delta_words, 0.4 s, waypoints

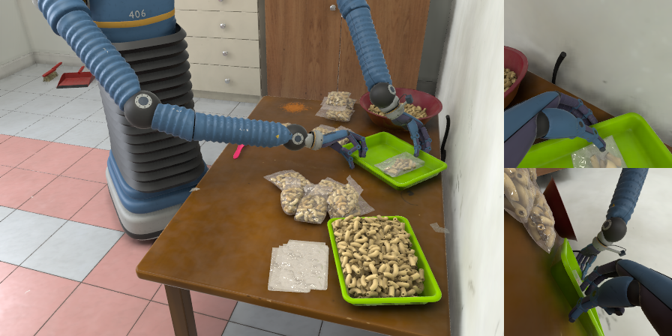R 314 790 1285, 66 73 -17, 72 -56 40, 35, tips 15 17 144, 23 66 142, 6 68 142, -9 31 70. L 537 789 1313, 13 71 -69, -83 -31 -47, 26, tips 15 -21 144, 23 -63 142, 6 -62 142, -10 -63 137. Camera 1225, -2 53 85, 100 5 0

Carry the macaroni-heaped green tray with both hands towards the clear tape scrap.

R up 1 away 1 close 1t500500500i500500500m500499500r500500501 L right 6 up 1 away 4 close 1t500500500i500500500m500501500r500500500
